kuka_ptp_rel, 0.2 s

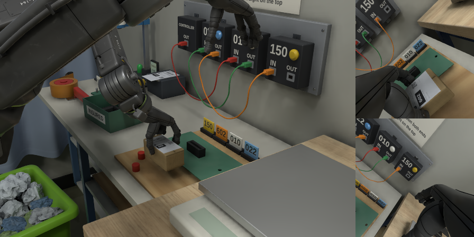R joints 138 42 -118 102 94 -68 58, 543 -170 345, 0 0 -100, 100 0 0, 81, tips 13 -10 103, 18 89 104, 3 90 105, -11 90 102, -24 88 86. L joints 110 5 -124 112 59 -68 121, 459 -38 77, 0 0 -100, -100 -4 0, 48, tips 13 -10 104, 20 -71 105, 6 -71 105, -8 -34 50, -18 -33 45. Torso joints 691. Base. Camera 75 -754 512, 47 79 -40, 86 -52 -1

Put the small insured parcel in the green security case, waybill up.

R: PTP_REL {A1 0.01, A2 0.08, A3 0.01, A4 -0.07, A5 0.05, A6 -0.01, A7 -0.14}
L: PTP_REL {A1 4.08, A2 7.56, A3 -1.65, A4 5.56, A5 0.19, A6 1.34, A7 -2.24}
L: GRIP(33.6)
L: SET_ring({ring_x 0.1, ring_y 0.1, ring_z -1.0})
L: SET_little({little_x -0.3, little_y -0.1, little_z -1.2})
